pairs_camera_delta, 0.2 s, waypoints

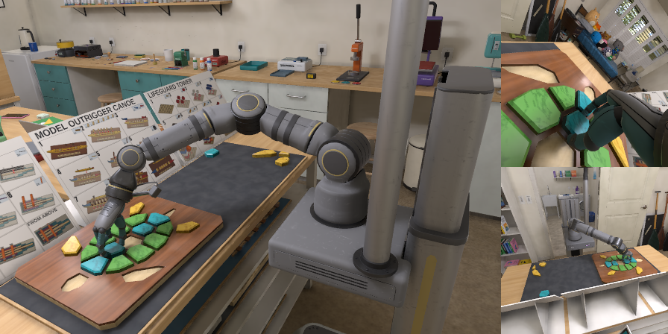R -329 193 882, 1 92 39, -50 34 -79, 24, tips 13 13 104, 13 63 105, 5 38 53. Base. Camera 589, -4 -90 -44

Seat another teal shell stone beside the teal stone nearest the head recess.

position x=+0 y=+0 z=+0 grip=+1 thumb thumb_x=+0 thumb_y=-1 thumb_z=+0 index index_x=+0 index_y=+0 index_z=+0 middle middle_x=+0 middle_y=+0 middle_z=+0
